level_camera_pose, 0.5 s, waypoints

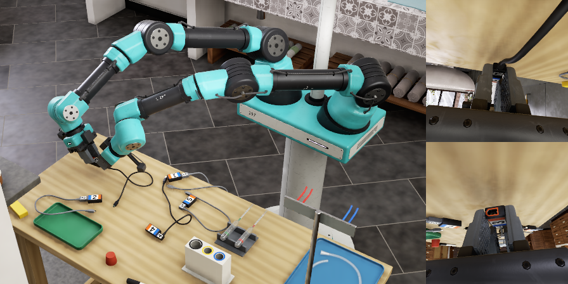R -403 1307 1606, 44 87 -22, 46 -1 89, 24. L -355 1306 1577, -55 79 27, -45 -1 -89, 15. Camera 1362, 0 61 79, 100 0 0
R399827651544587478546499589024 L411827644445579527455499411015

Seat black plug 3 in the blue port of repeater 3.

R401827650545586478546499589000 L413827643448581526455500411000
